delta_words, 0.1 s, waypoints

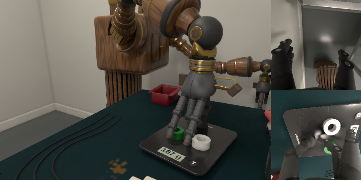R 153 256 482, -3 100 -3, -69 -4 -73, 15, tips 0 -20 144, 23 88 141, 0 12 147, -23 88 140. L 726 472 1125, 0 100 0, -55 0 -84, 126, tips 0 76 145, 23 -74 147, 0 -74 147, -23 -74 147. Camera 1077, -1 30 95, 100 3 0

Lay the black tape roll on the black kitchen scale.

R up 22 near 3 tipaway 0 close 1t500500500i500502499m500502500r500500500 L right 0
